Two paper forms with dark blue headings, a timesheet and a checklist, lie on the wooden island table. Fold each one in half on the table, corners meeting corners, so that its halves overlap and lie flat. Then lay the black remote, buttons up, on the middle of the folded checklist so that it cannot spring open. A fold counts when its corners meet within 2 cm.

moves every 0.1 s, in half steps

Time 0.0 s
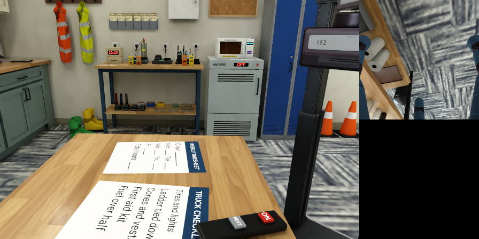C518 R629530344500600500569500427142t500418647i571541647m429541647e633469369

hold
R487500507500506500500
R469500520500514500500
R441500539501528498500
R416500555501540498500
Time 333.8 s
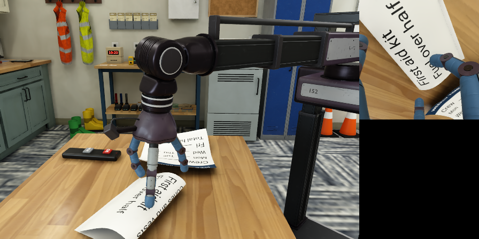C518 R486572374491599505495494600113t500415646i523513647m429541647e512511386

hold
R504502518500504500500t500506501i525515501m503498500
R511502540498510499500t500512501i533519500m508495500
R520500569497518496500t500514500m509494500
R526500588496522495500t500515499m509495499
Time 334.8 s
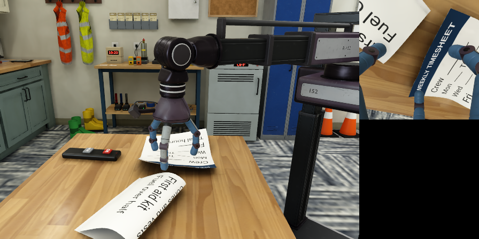C518 R496573405497600503522498598104t500438647i549528647m447531648e519511414

R529500604498528495500t500496499i507504499m498501498
R531500604498526495500t500498500m496502499
R531500604498526495500
R529500604498526495500
R528500601498526495500i502501500
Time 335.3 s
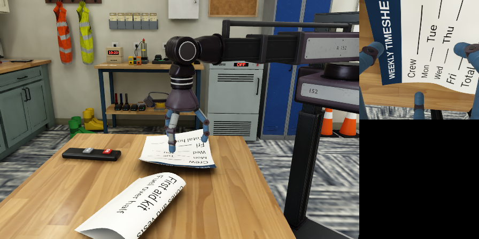C518 R503573428501600501541499591111t500436647i554531646m445532647e524511435

R524500587500522496500
R519500567499518497500
R510500537
R505500516
R501500503
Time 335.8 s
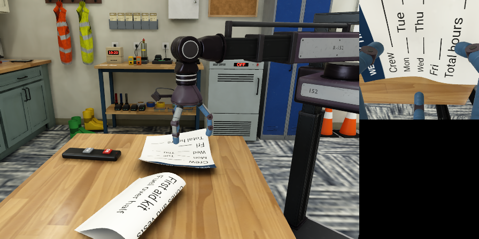C518 R506573439503600500550499586112t500436647i555532646m445532647e528511447

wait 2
Rm497502501
Rm487507497
Rm487508496
Rm487508495
Rm487508494
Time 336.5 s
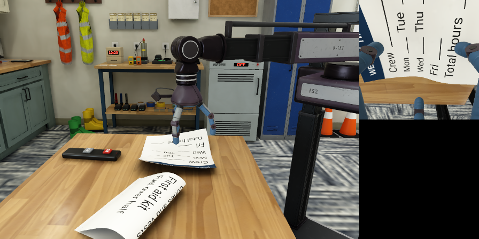C518 R506573439503600500550499587122t500436647i555532646m432539644e528511447

Rm487507494
Rm489506494
Rm492505496
Rm494504497
Rt500501500m495503498
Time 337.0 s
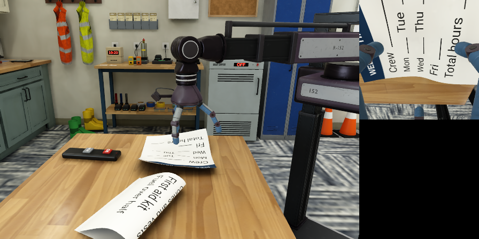C518 R506573439503600500550499587134t500436647i555532646m417548636e528511447

Rm495503497
Rt500502499m495502497
Rt500502499m495502497
Rm496502497
R500510500t500502500m496502498e498510499
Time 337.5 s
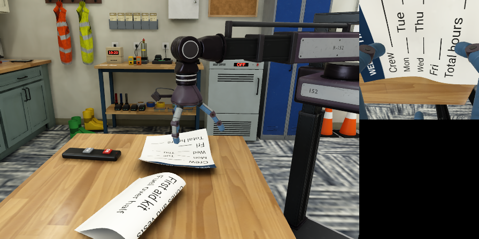C518 R506573439503600500550499587138t500439646i555532646m409552632e528511447

R500526500t500501500m497502498e498526499
R500546500m497502498e498542499
R500558500m497502497e498552499
R500562500e498554499
R500556500e498554499
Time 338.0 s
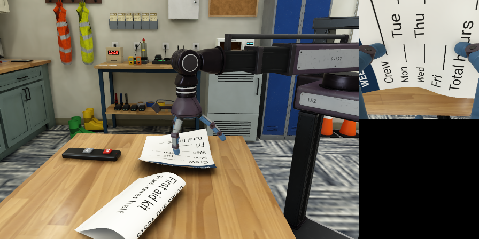C518 R506583439503600500550499587141t500440646i555532646m404555628e528520447

R500542500e498542499
hold
hold
Ri499500500
hold
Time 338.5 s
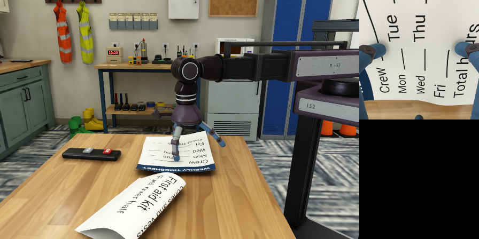C518 R506587439503600500550499587141t500440646i555532646m404555628e528525447

hold
hold
R500502500
hold
hold
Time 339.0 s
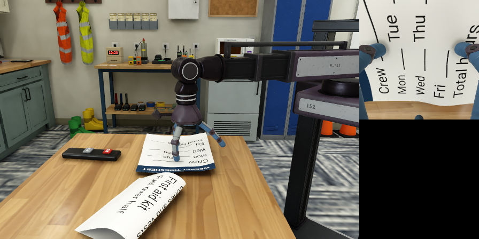C518 R506587439503600500550499587141t500439646i555532646m404555628e528526447

hold
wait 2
R500502500
hold
hold
Rt500501500
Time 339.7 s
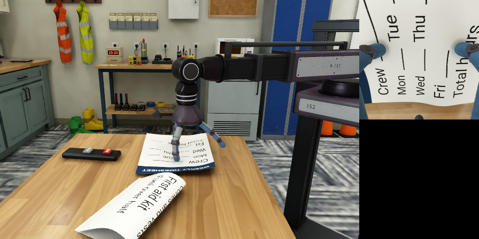C518 R506587439502600500550499587141t500439646i555532646m404555628e528526447

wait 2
Rt500511500i487492501
Rt500513501
Rt500513500
Rt500512500
R501502498500500496500
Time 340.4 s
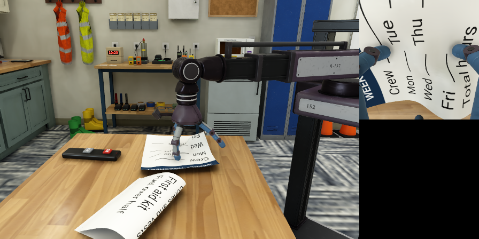C518 R506587439501600500550499587133t500447646i551531646m404555628e529526447

Rt500509499
Rt500509499
Rt500507499
hold
hold
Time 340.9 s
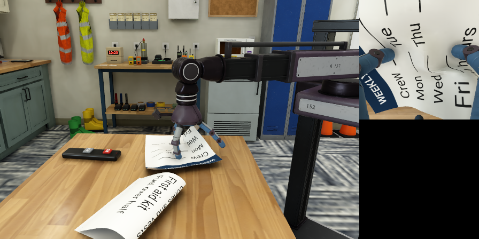C518 R506587439502600501550499586129t500453645i550531646m404555628e528526447

Rt500499501i498497501
Rt500483502i506502501
hold
Rt500483501
Rt500488500
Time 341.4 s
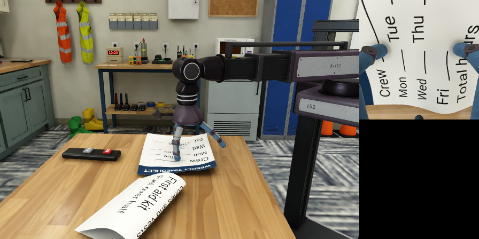C518 R507587439502600500550499587139t500440646i554531646m404555628e529526447

hold
hold
Rt500495500
hold
Rt500496500
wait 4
R496494498e491492500
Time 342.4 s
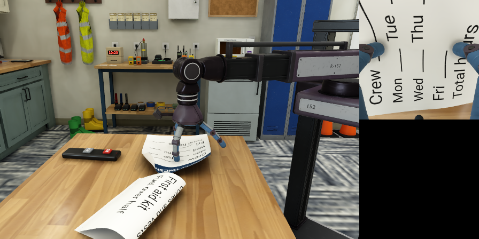C518 R507587439502600500550499587141t500437646i554530647m404555628e529526447

R496480498e491478500
R496464498e491462500
R500456500e493456501
R500464500t500499500e497464501
hold
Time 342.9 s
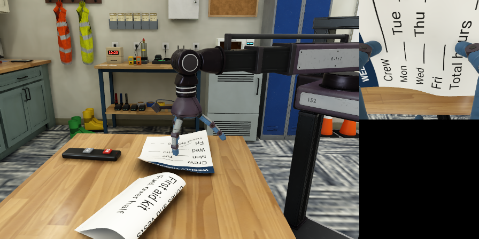C518 R506581439503600500550498587142t500433646i556532647m404555628e528519447

hold
hold
R500500500
Rt500499500i499499499m501500501
Rt500496502i486492501m510495509
Rt500496502m512493510
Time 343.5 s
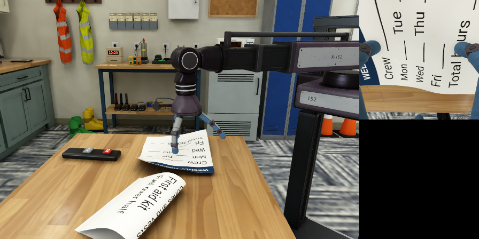C518 R506580439504600500550498587142t500431647i553531647m406554630e528518447

Rt500495502i487493501m512493510
Rt500493499i489494500m512493508
Rt500491498i489494500m511494507
Rt500492498i490494500m510494506
Ri491494500m508495505
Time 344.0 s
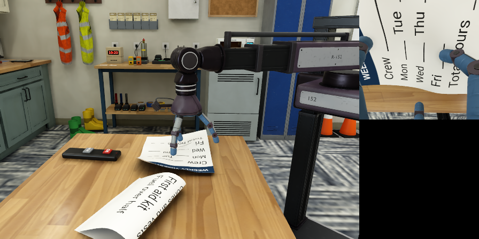C518 R506580439504600500550498587123t500420647i535520648m424544644e528518447

Ri491494500m505497503
Ri491495499
Ri490495499
hold
Rt500499500
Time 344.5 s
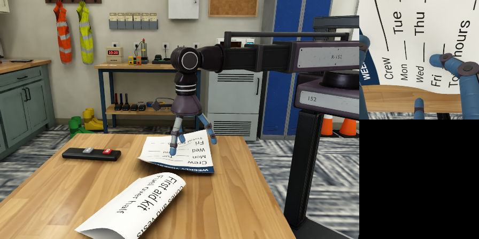C518 R506580439504600500550498587110t500418646i521513647m429541646e528518447

hold
Rt500499500
R492500507500492500500t500499500
R480500517499482502500t500499500
R468500526499472502500
R464500530499466502500
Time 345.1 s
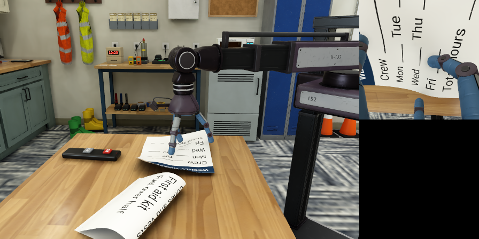C518 R503580441503600500542499591111t500415646i520512647m429541646e525518449

R463500532501466503500
R464500530501466503500
R472500524501474503500
R484500514500484500500
hold
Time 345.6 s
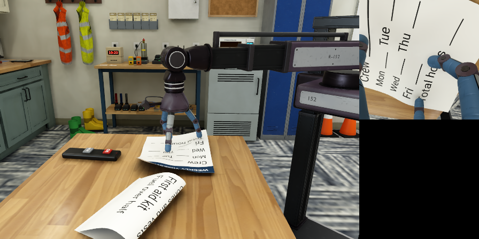C518 R497580447501600501521499598111t500415646i520512647m429541646e520518453

hold
hold
hold
R500510500e500510500
R500526500e500526500
R500540500e500540500
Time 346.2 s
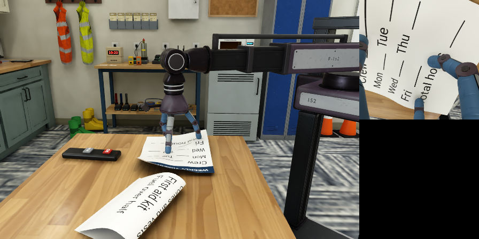C518 R497582447502600501520499598111t500415646i520512647m429541646e520520454

R500542500e500542500
R500528500e500528500
hold
hold
hold
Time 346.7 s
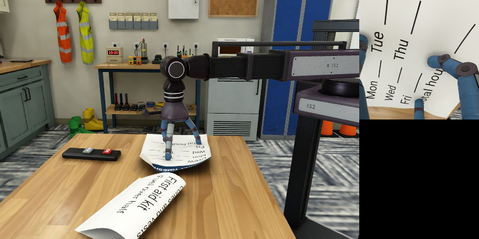C518 R496587447502600501520499598111t500415646i519511646m429541646e520526454

hold
hold
R498502499
hold
hold
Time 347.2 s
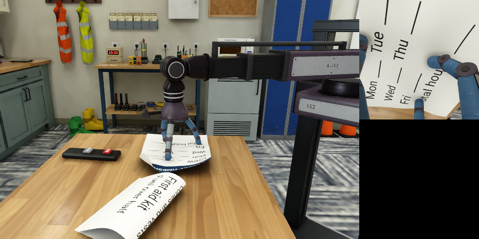C518 R496587447502600501520499598111t500415646i519511646m429541646e519526454

R501502498
hold
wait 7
R501504498
hold
R501504498
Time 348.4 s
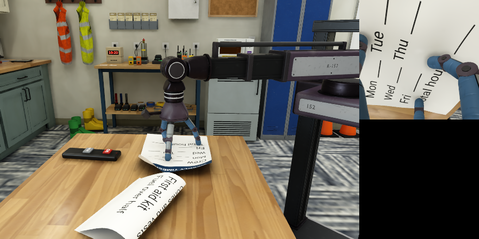C518 R496587447501600501520499598111t500414646i519511645m429541646e520526453

Ri501500502
hold
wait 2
Rt500504500
hold
Rt500505500
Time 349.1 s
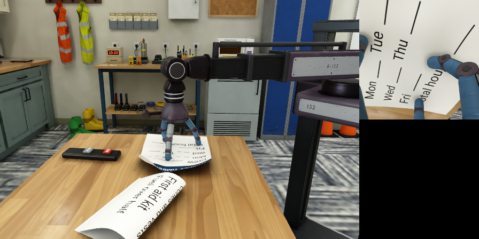C518 R496587447501600501520499598110t500416645i519511645m428541646e520526453

Rt500509501
Rt500511501
Rt500512501i500499502
Rt500511501i499498502
Ri498497502
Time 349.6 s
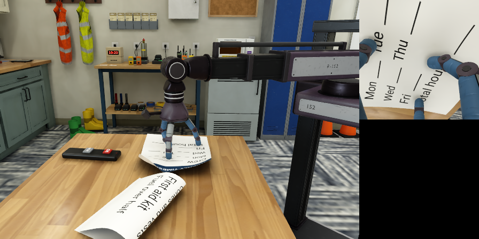C518 R496587447501600501520499598102t500428646i519511645m429541646e520526453

R501502498t500506501i497496501
hold
Ri500498502
Rt500503501i503501502
hold
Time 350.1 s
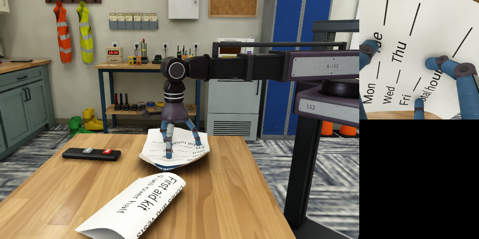C518 R496588447501600501520499598099t500429646i516510645m429541646e520526454

hold
Rt500502501
hold
hold
hold
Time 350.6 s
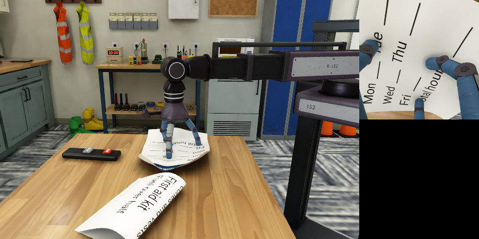C518 R496588447501600500521500598099t500429646i516510645m429541646e520526454

hold
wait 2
R501504498
R501506498
hold
Rt500501501
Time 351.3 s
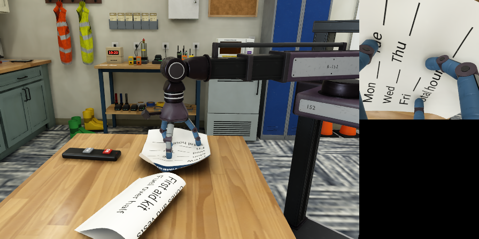C518 R496588447501600500521500598099t500429646i516510644m429541646e519527454

Rt500500502i503502503
Rt500502502
Rt500502502
Rt500502502
Rt500509501
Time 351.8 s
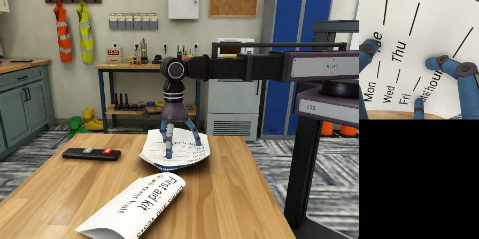C518 R496588447502600498521502598099t500429647i516510644m429541646e519527455

R496504498500500500500t500519501
hold
hold
R500502500t500515501i504499503
Rt500515501i506497503
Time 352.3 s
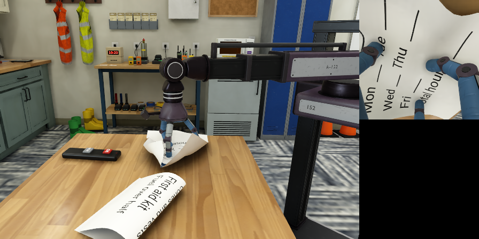C518 R496588447502600497520503598096t500436647i515511643m426543645e518527455

Rt500515500
R500502500t500516500i504499503
Rt500515500
R498494499e501492494
R499478502e501476494
